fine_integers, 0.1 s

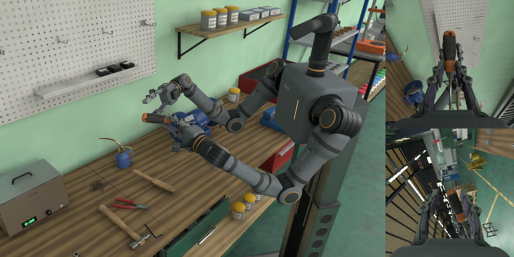R 657 -62 1407, 65 75 -9, -24 9 -97, 50. L 597 20 1390, 54 -83 12, -13 6 99, 26. Camera 717 965 1931, -18 -84 -51, -98 20 3
65682,-6194,140654,-14817,7704,-3584,5015,59662,1993,138957,14279,3625,5355,2569

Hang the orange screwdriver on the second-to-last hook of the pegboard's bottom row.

64667,-5490,142939,-15302,5677,-4524,5015,59306,2322,143048,13007,4642,4616,0
